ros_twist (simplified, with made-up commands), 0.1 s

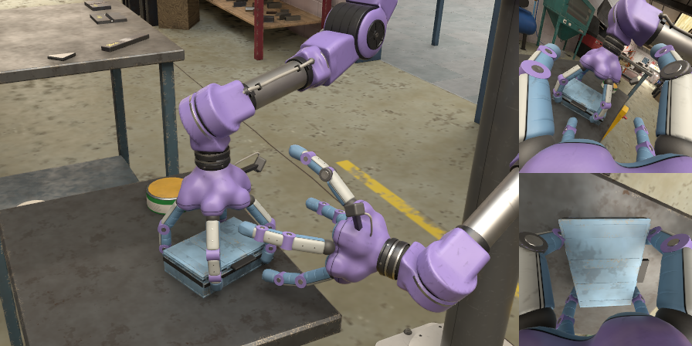R 672 -221 25, 0 5 -100, 72 69 3, 153, tips 0 -89 179, 84 2 179, 2 83 179, -87 -2 179. L 629 -104 138, 19 -98 5, -27 -1 96, 195, tips 0 110 179, 110 0 179, 0 -110 179, -110 0 179. Camera 1312 507 683, -64 -62 -45, -70 71 1

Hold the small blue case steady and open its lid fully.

right_twist: {linear: {x: -0.005, y: 0.012, z: 0.000}, angular: {x: 0.00, y: 0.00, z: 0.11}}
right_gripper: {position: 0.138}
right_thumb: {thumb_x: 0.000, thumb_y: 0.000, thumb_z: 0.000}
right_index: {index_x: 0.001, index_y: -0.011, index_z: 0.000}
right_middle: {middle_x: -0.009, middle_y: 0.000, middle_z: -0.001}
right_ring: {ring_x: 0.001, ring_y: 0.012, ring_z: 0.000}
left_twist: {linear: {x: -0.006, y: -0.017, z: -0.018}, angular: {x: 0.10, y: -0.12, z: -0.06}}
left_gripper: {position: 0.195}
left_thumb: {thumb_x: 0.000, thumb_y: 0.000, thumb_z: 0.000}
left_index: {index_x: 0.000, index_y: 0.000, index_z: 0.000}
left_middle: {middle_x: 0.000, middle_y: 0.000, middle_z: 0.000}
left_ring: {ring_x: 0.000, ring_y: 0.000, ring_z: 0.000}
